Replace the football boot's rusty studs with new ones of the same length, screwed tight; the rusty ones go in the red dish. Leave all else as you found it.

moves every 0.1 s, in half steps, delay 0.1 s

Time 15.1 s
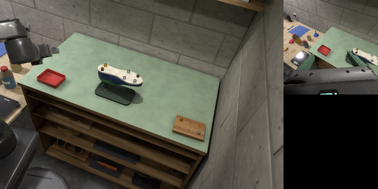C545 R419651447495559580596482520110e344586358

hold
B500496500
B500485500
B500471500
B500458501
B500448501
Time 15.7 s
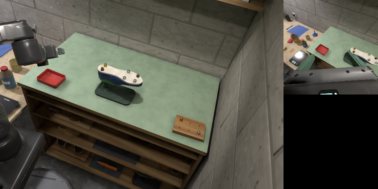C545 R430651446495559580596481520110e355586357

R503500501 B500443500
B500442500
B500445501
B500452501
B500463500
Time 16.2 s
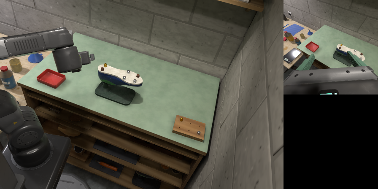C545 R461651443494559580596482520110e385586353

B500475500
hold
hold
hold
hold
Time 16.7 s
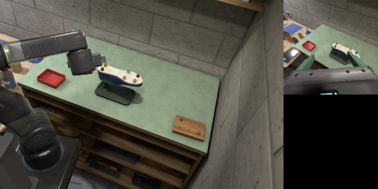C545 R466651442494559580596481520110e391587352

hold
hold
hold
R506510519491498504500
R511522541482496508487
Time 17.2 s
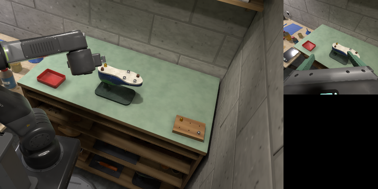C545 R467652443493561579596483521110e394585353

R514530555473494509500
R515532557469496509469
R514530553466500506500
R510528550464502502483
R509526548465504500500
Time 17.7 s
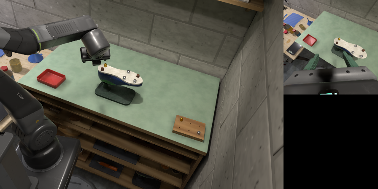C545 R471660458487581557596497526062e416579363

R511526547464508498483
R511526545466510497500
R508528544467512494483
R508528544468514492500
R508528544469516489496
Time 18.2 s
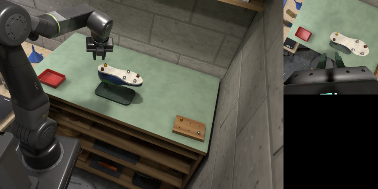C545 R474668471495596528599501516028e429578383

R507530547470516491500
R503532549473518492500
R501536549477520497500
R501540548482518503500
R500538535488510503500
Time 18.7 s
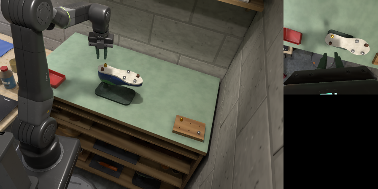C545 R475678485501600503600499499024e435582407

R498530520493502503500
R498514510
R498504501500500500500
hold
R499498498
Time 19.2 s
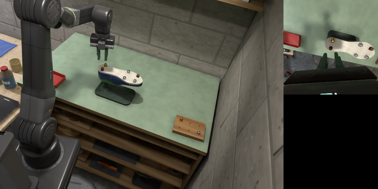C545 R475682488500600500600500498024e437584413

hold
hold
hold
R498498496
hold
hold
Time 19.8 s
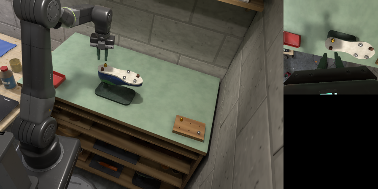C545 R475682487500600500600500498024e437584413

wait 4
R498524501
R499548503
R498560501
R500558500
R499546498
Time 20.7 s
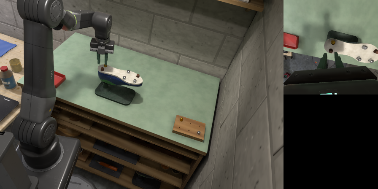C545 R475693488500600500600500498024e438587419

R499530498
R498512496
hold
R499498498
R499500498500500500476
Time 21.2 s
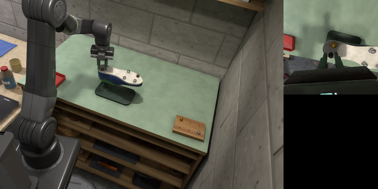C545 R475699488500600500600500498024e439588421

hold
hold
hold
hold
hold
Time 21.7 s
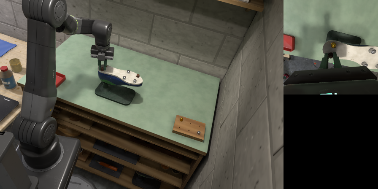C545 R475699488500600500600500498015e439588421

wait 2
R499498498500454500500
R499498498500408500500
R499498498500394500500
R499498498500392500500
R499498498500392500500
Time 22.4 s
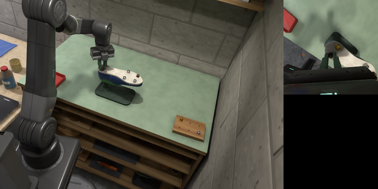C545 R475699488500600499580500559015e439588421

R499498498501394502500
R500498500501394502500
R500498500500394500500
R500498500500394500500
R500498500501392502500
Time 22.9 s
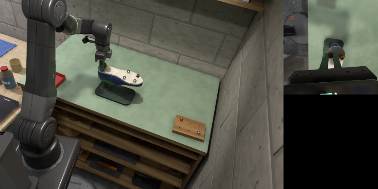C545 R475699488500600499491501600015e439588421

R500498500501392502500
R500498500502394499500
R500498500502394499500
R500498500500394500500
R500498500500394500500
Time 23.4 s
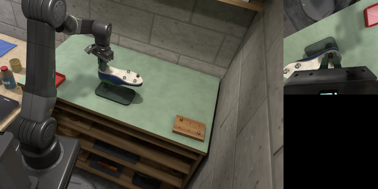C545 R475699488500600500410500543015e439588421

R498498501502392499500
R498496501502392499500
R498496501500394500500
R498496501500394500500
R498496501501392502500
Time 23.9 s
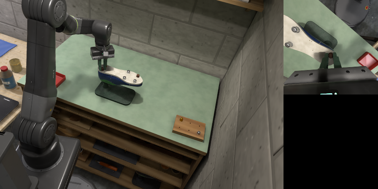C545 R475699488500600499416500445015e439588421

R498496501501392502500
R498496501503394501500
R498496501503394501500
R498496501500394500500
R498496501500392500500
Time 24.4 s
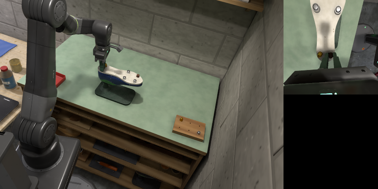C545 R475699488500600500504500400015e439588421

R497496499501392502500
R497496499501394502500
R497496499500402500515
R497496499500438500509
hold
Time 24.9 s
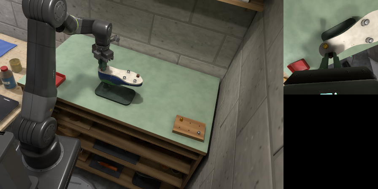C545 R475699488500600500584499446015e439588421

hold
hold
hold
R499500498500508500500
R499500498500546500500
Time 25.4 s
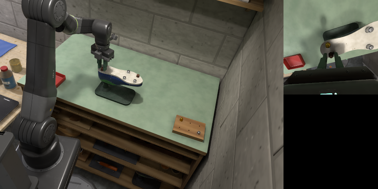C545 R475698488500600500585500448024e439588421

R499498498500586500500
R499498498500602500500
R499498498500606500500
R498500496499608498500
R498500496499606498500
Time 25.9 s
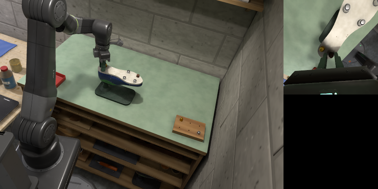C545 R475698488500600500517500402024e439588421

R499498498502606499500
R499498498502606499500
R499498498500606500500
R499498498500608500500
R499498498500608500500
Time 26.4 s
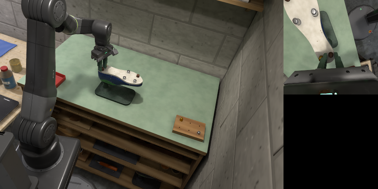C545 R475698488500600500425500434024e439588420

R499498498500606500500
R499500498500606500500
R499500498500606500500
R499498498500606500500
R499498498500606500500
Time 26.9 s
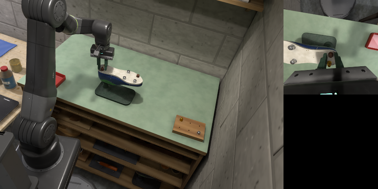C545 R475698488500600500405500530024e439588420

R499498498500608500500
R499498498500608500500
R499498498500606500500
R499500498500606500500
R499500498500606500500
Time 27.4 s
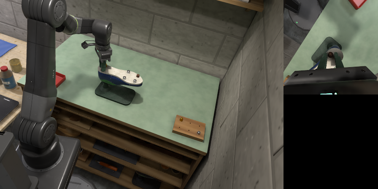C545 R475698488500600500477500597024e439588421

R497498499500606500500
R497498499502606499500
R498498496502606499500
R498498496500608500500
R499498498500608500500
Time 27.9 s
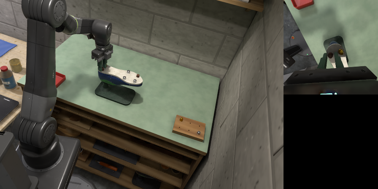C545 R475698488500600500571500570024e439588420

R499500498500606500500
R499500498500598500500
R499498498499560498500
R499498498499520498500
R499498498500504500500
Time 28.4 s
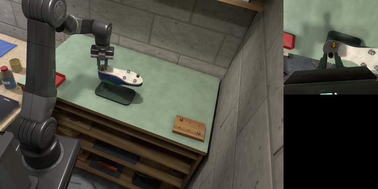C545 R475698488500600500600500499024e439588421

R499498498500500500476
hold
hold
hold
hold
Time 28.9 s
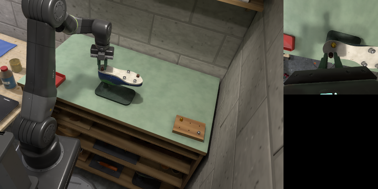C545 R475698488500600500600500499015e439588421

hold
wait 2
R499500498500454500500
R499500498500410500500
R499500498500396500500
R499500498501394502500
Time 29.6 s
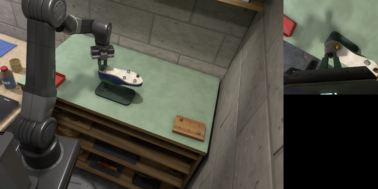C545 R475698488500600499586500551015e439588421

R499498498501392502500
R499498498500392500500
R499498498500394500500
R500498500501394502500
R500498500501394502500
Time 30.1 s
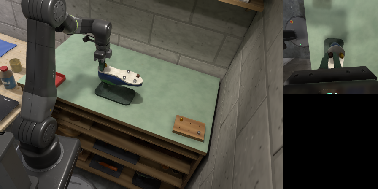C545 R475698488500600500501500600015e439588420

R500498500502394499500
R500498500502392499500
R500498500500392500500
R500498500500394500500
R500498500503394501500
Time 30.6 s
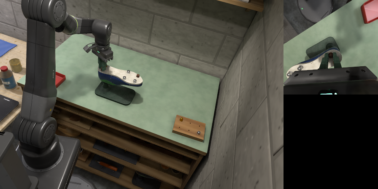C545 R475698488500600499415501552015e439588420

R501498502501394502500
R499498503500394500500
R498498501502392499500
R498498501503392501500
R498498501501394502500
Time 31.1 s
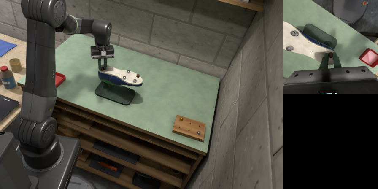C545 R475698488500600500411500454015e439588420

R498498501501394502500
R498498501501392502500
R498498501500392500500
R498498501500394500500
R497498499501394502500
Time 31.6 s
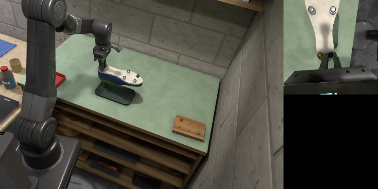C545 R475698488500600500494500400015e439588420

R497498499501394502500
R497498499500394500500
R497498499500392500500
R497498499500400500514
R497498499500440500509
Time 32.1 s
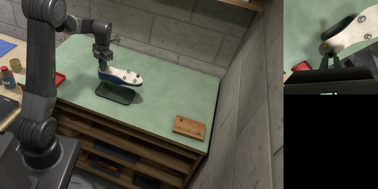C545 R475698488500600500581500441015e439588420

R497498499500480500500
hold
R499498498500508500500
R499498498500546500500
R499500498500586500500
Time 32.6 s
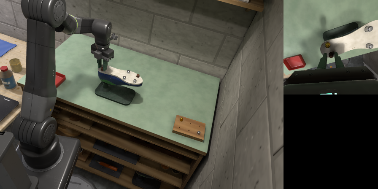C545 R475698488500600500577500437024e439588420

R499500498500604500500
R499498498500606500500
R498498496500606500500
R498500496500608500500
R499500498500608500500
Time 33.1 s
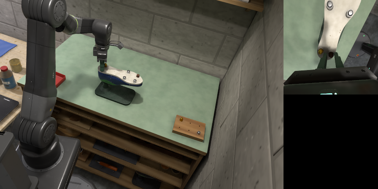C545 R475698488500600500487500401024e439588420

R499498498499606498500
R499498498499606498500
R499498498500606500500
R499500498500606500500
R499500498500606500500
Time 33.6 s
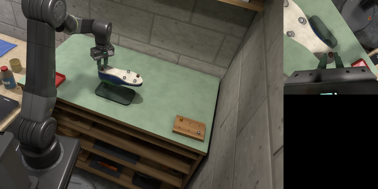C545 R475698488500600500408500460024e439588420

R499498498500606500500
R499498498500608500500
R499498498499608498500
R499500498499606498500
R499500498500606500500
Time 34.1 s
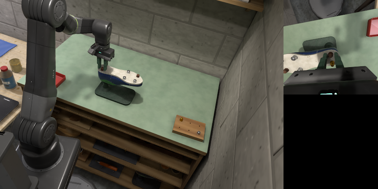C545 R475698488500600499419501558024e439588421

R499498498502606499500
R499498498502606499500
R498498496500606500500
R499500498500608500500
R499500498500608500500
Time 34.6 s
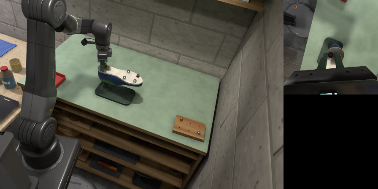C545 R475698488500600500508500600024e439588420

R499498498500606500500
R499498498500606500500
R499500498500606500500
R499500498500606500500
R499498498501606497500
